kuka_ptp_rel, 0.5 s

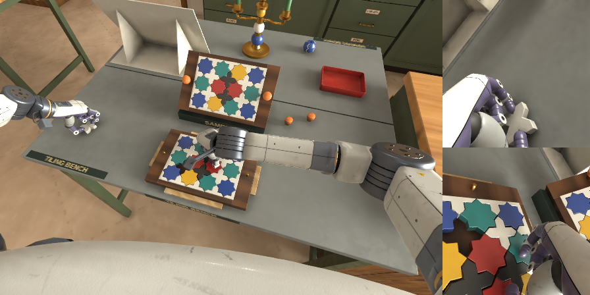R joints 57 14 -91 98 28 -62 55, 465 105 24, 0 0 -100, 77 63 0, 23, tips 16 20 107, 16 74 108, 6 43 69, -10 42 60, -21 39 55. L joints 49 68 -74 54 132 -45 -74, 534 560 1, 0 0 -100, -84 55 -1, 14, tips 18 -25 107, 18 -66 108, 6 -43 72, -9 -40 64, -21 -39 57. Torso joints 752. Head 8 57. Camera 119 10 630, 53 8 -84, 15 -99 0

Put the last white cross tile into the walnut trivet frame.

R: PTP_REL {A1 2.13, A2 5.10, A3 2.02, A4 6.69, A5 2.41, A6 -3.19, A7 0.37}
R: GRIP(23.0)
R: SET_middle({middle_x 0.0, middle_y 1.1, middle_z 2.9})
R: SET_ring({ring_x 0.1, ring_y -2.4, ring_z 4.9})
R: SET_little({little_x -0.2, little_y 0.1, little_z 2.9})
L: PTP_REL {A1 3.03, A2 5.49, A3 -0.80, A4 10.63, A5 -5.17, A6 0.69, A7 8.02}
L: GRIP(0.0)
L: SET_thumb({thumb_x 0.4, thumb_y -2.8, thumb_z -1.3})
L: SET_index({index_x 0.2, index_y 3.4, index_z -1.0})
L: SET_middle({middle_x 0.0, middle_y -0.1, middle_z -4.2})
L: SET_ring({ring_x 0.1, ring_y 0.1, ring_z -3.7})
L: SET_little({little_x 0.5, little_y -0.1, little_z -3.3})
SET_torso({t1 1.0})
